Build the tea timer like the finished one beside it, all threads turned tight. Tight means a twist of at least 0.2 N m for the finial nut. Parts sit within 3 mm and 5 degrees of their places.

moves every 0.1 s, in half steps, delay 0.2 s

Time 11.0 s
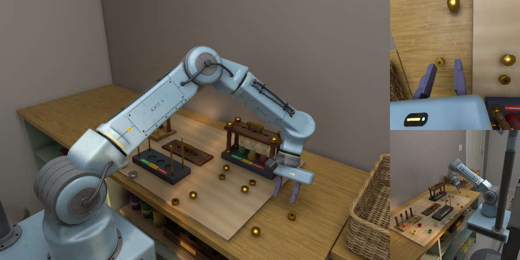C527 R560638413473589463420500559037e503548431

R497510501489526511500
R498508499493520508500
R498504499496512505500
R498502499499508504500
hold
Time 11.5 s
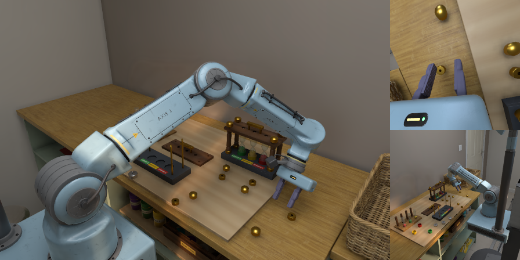C527 R559640413457583464436500577037e509558430

hold
hold
R502496501500492500500
R506492500501484498500
R512490496503476497500
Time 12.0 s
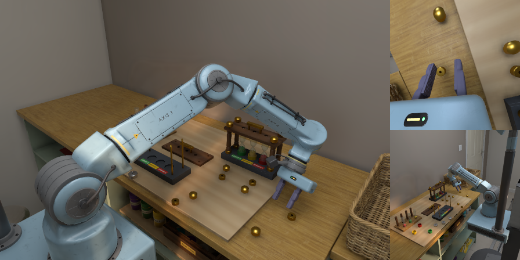C527 R559640413456582464436500577037e510559430

R517490490503470497500e487486506
R517492483504466495500e486484507
R517496483506464496500
R516502481505466498500
R516508483503468497500
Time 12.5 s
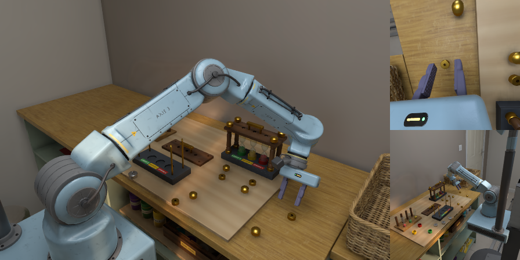C527 R563638410470585456417500556037e507555431

R509510488503474497500
R504510495503482497500
R503506499503488499500
R500502500
R500502500500498500500
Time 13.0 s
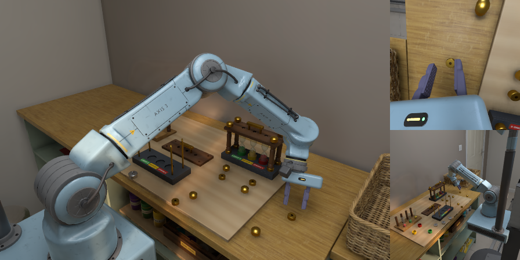C527 R566640407481587453407500537037e506552430

hold
hold
hold
R503514499
R503528499501502498500
R503538499
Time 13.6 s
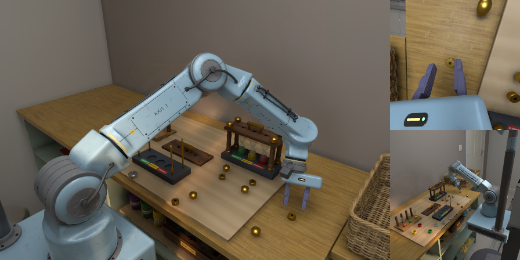C527 R566641407482587453407500536037e506553430

R502540501
R502534501
R503522499
hold
hold
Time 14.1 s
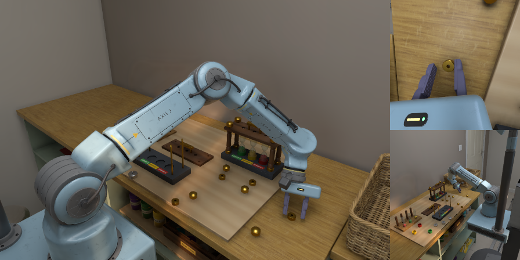C527 R567650407482587454407500537037e509558431

R500500500500500500463
R501500498
hold
hold
hold
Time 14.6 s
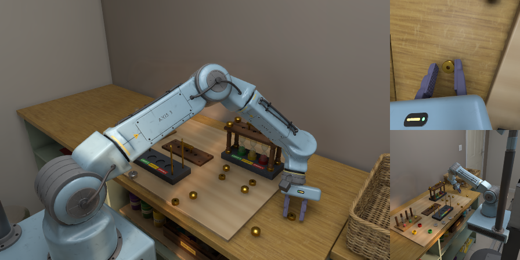C527 R567651407482587454407500537023e509559431

hold
R502496501
R500482500
R495466502500504500500
R476458512500516500500
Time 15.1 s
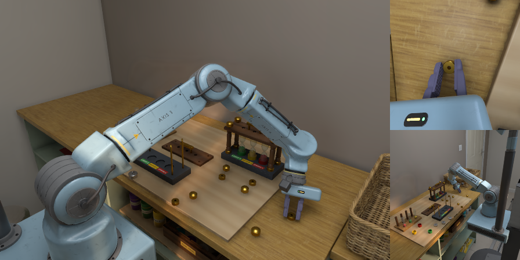C527 R567650407482587454407500537023e509558430

R457458522497526501500e473472515
R443460529497532501500e465470518
R435460534500536500500e464464516
R435462534500536500500e462462513
R435464534499536502500e463464511
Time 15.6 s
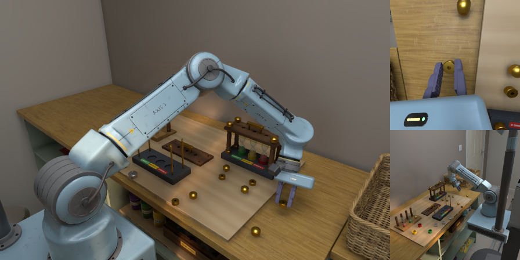C527 R557639412473587458417501555023e501549433

R433468533499536502500e461466510
R432468535500536500500e460464510
R431468537500536500500e457464506
R434470536499536502500e457466504
R434470536501536503500e457466504
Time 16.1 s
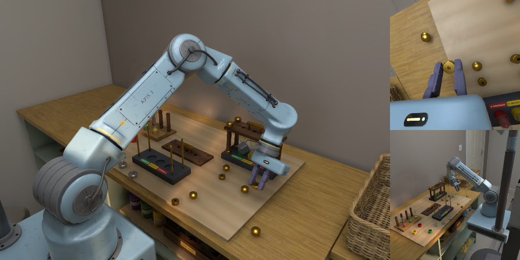C527 R540630421462587468438501578023e492541436

R435468534502534501500e453466505
R435470534500536500500
R433470538499536502500
R434472536499534502500
R434472536500536500500
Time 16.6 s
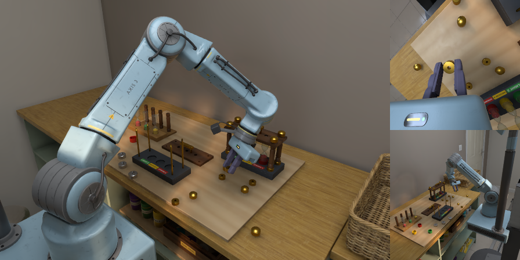C527 R520621432452587485471500596023e476529437

R434472536500536500500
R434472536499536502500e441472498
R434474536499534502500e438474499
R433474538500534500500e436472494
R437476535500534500500e436474492
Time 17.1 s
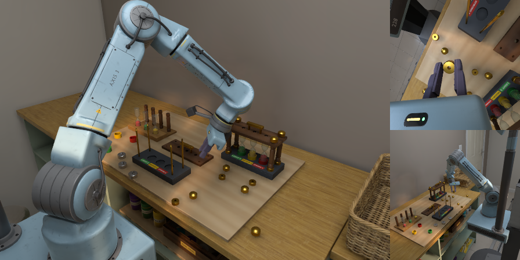C527 R502614442450586502505501600023e459520436

R442480533500532500500e439480491
R453486526500526500500
R467492519500518500500
R483498510501510503500
R491500505
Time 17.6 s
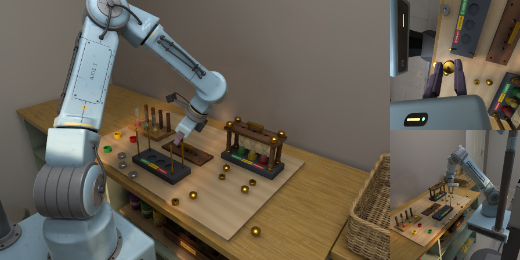C527 R486608451453587516533500594023e444515434

R497500503500502500500
hold
hold
hold
R490508503501500498500
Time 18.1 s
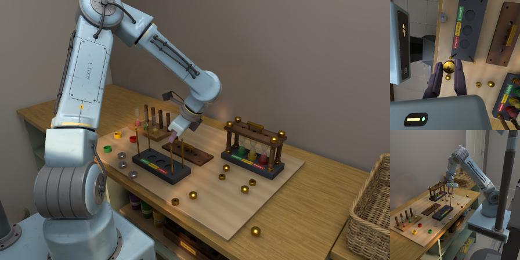C527 R484608452453586518537500593023e444515434

R480518507
R483520506501500498500
R492520503
R498518499
R501518498
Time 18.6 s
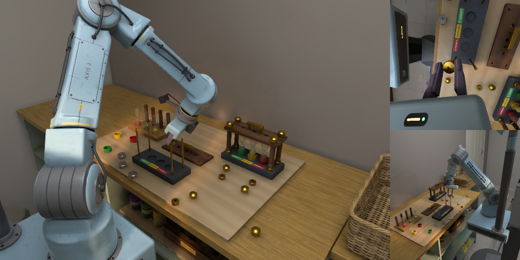C527 R482611453454587519537499593023e442516435

R500508500
R497500503
R497502501
R501504496
R503506497
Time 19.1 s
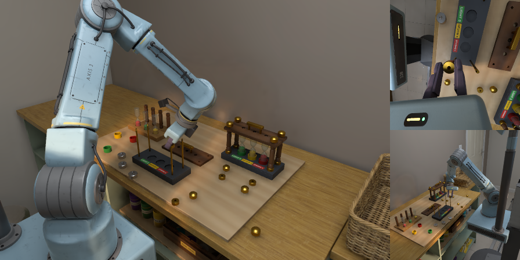C527 R481614453454587519537499593022e442518437

R500506500
R500504500
hold
hold
R500520500
